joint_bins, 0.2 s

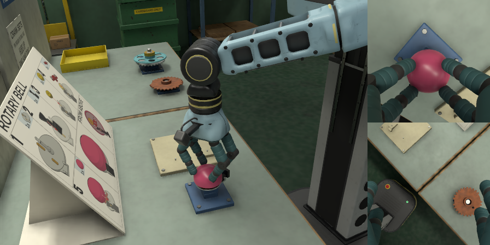R joints -10 95 39 141 -71 79 -72, 358 -218 337, 34 27 -90, 62 -79 0, 112, tips 19 -66 131, 19 66 131, -19 66 131, -19 -66 131. L joints 84 36 -102 75 -91 74 -18, 548 211 74, 0 -1 -100, 54 -84 0, 28, tips 19 22 130, 19 -22 130, -19 -21 130, -19 20 130. Torso joints 724. Base. Camera 782 702 480, -32 -82 -48, -92 39 -6

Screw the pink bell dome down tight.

128 128 128 128 128 128 128 255 128 128 128 128 128 128 128 128 128 128 128 128 127 128 129 128 127 129 44 29 128 128 128 128 128 128 128 128 128 128 128 128 128 128 128 128
